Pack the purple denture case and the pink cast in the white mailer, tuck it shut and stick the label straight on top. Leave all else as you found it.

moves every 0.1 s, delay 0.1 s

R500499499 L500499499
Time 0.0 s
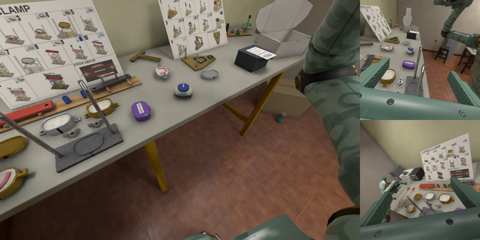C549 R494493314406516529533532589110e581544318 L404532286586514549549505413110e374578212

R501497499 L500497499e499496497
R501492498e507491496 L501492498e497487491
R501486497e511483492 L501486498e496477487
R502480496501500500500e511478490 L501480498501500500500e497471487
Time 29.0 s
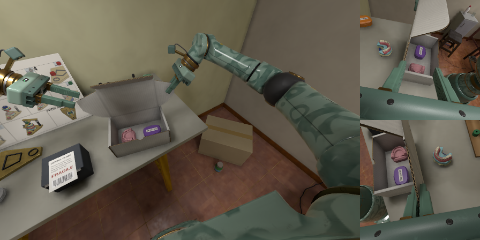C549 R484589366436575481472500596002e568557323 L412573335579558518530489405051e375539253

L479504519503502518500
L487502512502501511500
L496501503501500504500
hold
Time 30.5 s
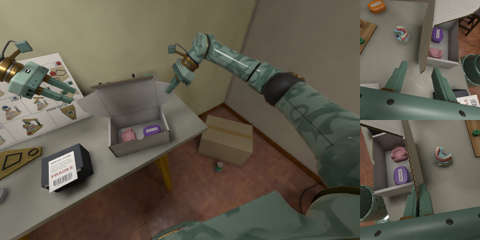C549 R484589366436575482472500596002e568557323 L405577343564575519529500404045e381535261

L521526498
L513516498e498506496
L505505499501499500500e498500498
hold
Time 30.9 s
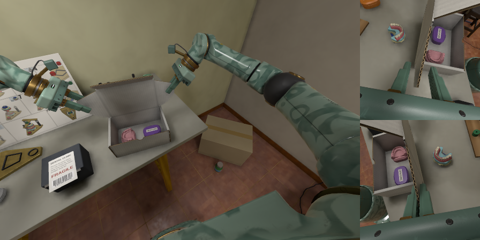C549 R484589366436575482472500596002e568557323 L414588342563575521531500405034e380540259

L500499499500500500500
hold
L500499500500500500474
hold
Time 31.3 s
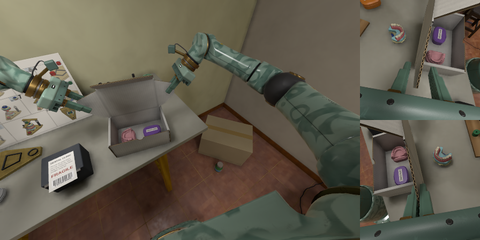C549 R484589366436575482472500596002e568557323 L414588342563575521532500405034e379539259

hold
L500500499
R501499496500504500510 L501500498500496500500
R501500492500512500506e517512493 L502500495499489501500
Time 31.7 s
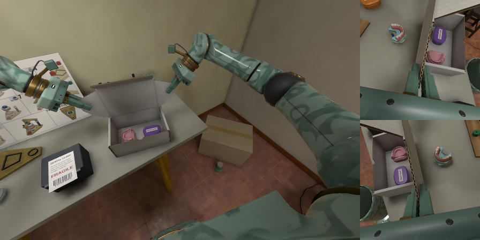C549 R484589366436575482472500596002e568557323 L414588342563574522532500405007e379539259

R502500489500517499500e521515491 L503499492499484502500
R501499489500519499500 L504498492500482502500
R500500491500519499500 L504499493500482501500
R500500491500519498500 L504499493499482501500
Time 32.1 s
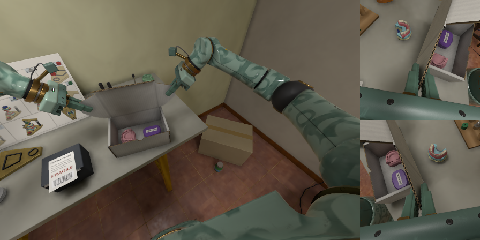C549 R485589362435576496494500600007e576562320 L415588340556576533551500414007e374538251

R499500491500520498500 L505499493499482501497
R498499491500520499500 L506499494499482501500
R498500491499519499500 L506499494499482501503
R497500492499519498500 L506500494499482500500
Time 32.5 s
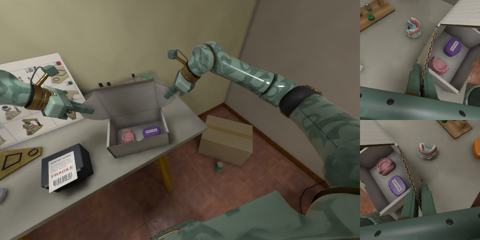C549 R484589359438577515524500597008e581563318 L417588338543577546572501431003e370535245

R497500492499520498500 L507500495498482500500
R496499492500520499500 L507500495498482500500e503487503
R496499493499519499500 L508499496499482500500
R495500493499519498500 L508499497499481500500
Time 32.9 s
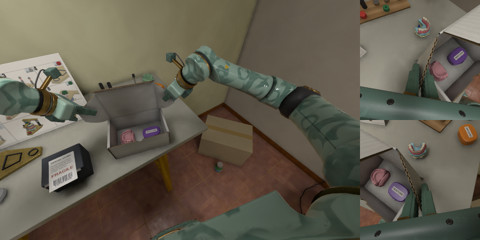C549 R483589356447579531551500586007e580564318 L419588335529579555588500453006e370530243

R492500492499519498505 L507500497498481501500
R489499491499518499500e479490509 L507500498498482501500
R483499488499514499516e475483511 L510499499498483501507
R475499485499510498500e468479511 L515499501499484500500
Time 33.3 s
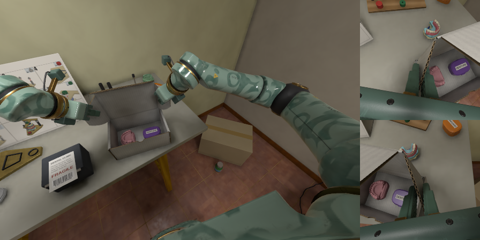C549 R480589352458580543573500569013e573562321 L423588334513580559598500478006e372527247

R477499488499506499500e473482508 L522499503499487500518
R488499493500502500500 L528499504499491500500
R497499498500500500500 L526498504499494500500
L515498503
